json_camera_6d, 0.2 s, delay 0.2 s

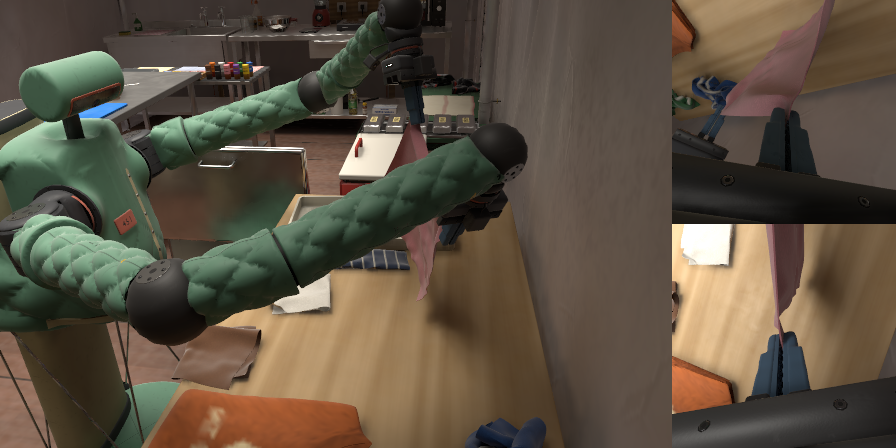R 196 22 950, -17 60 78, 95 -13 29, 2. L 164 -213 1097, 18 98 12, 74 -21 64, 2. Base. Camera 746, -4 -89 -46
{"right": {"position": [0.196, 0.022, 0.950], "rotation": [-0.274, -0.792, 0.545, 0.947, -0.125, 0.294], "gripper": 0.002}, "left": {"position": [0.164, -0.213, 1.097], "rotation": [-0.647, 0.027, 0.762, 0.741, -0.212, 0.637], "gripper": 0.002}, "base": [0.000, 0.000, 0.000]}

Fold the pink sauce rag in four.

{"right": {"position": [0.237, 0.006, 0.926], "rotation": [-0.175, -0.689, 0.704, 0.984, -0.089, 0.158], "gripper": 0.005}, "left": {"position": [0.208, -0.181, 1.130], "rotation": [-0.635, -0.004, 0.772, 0.763, -0.156, 0.627], "gripper": 0.000}, "base": [0.000, 0.000, 0.000]}
